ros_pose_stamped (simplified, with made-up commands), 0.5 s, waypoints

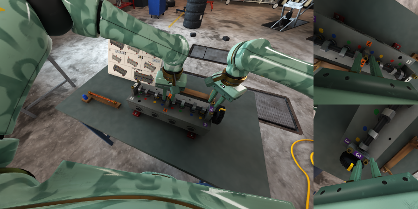R 449 -197 168, 0 0 -100, 81 58 0, 24. L 447 4 169, 0 0 -100, 6 100 0, 24. Base. Camera 133 11 531, 59 9 -80, 15 -99 0
right_pose: {position: {x: 0.4494, y: -0.1968, z: 0.1682}, orientation: {x: -0.458, y: -0.889, z: 0.000, w: 0.002}}
right_gripper: {position: 0.0242}
left_pose: {position: {x: 0.4468, y: 0.0038, z: 0.1685}, orientation: {x: 0.031, y: 1.000, z: 0.001, w: 0.002}}
left_gripper: {position: 0.0242}
base: {forward: 0.0000, left: 0.0000, turn_left: 0.000}

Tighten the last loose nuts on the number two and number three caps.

right_pose: {position: {x: 0.4493, y: -0.1960, z: 0.1677}, orientation: {x: 0.118, y: -0.993, z: -0.002, w: 0.000}}
left_pose: {position: {x: 0.4461, y: 0.0034, z: 0.1689}, orientation: {x: -0.173, y: 0.985, z: 0.000, w: 0.000}}
left_gripper: {position: 0.0054}
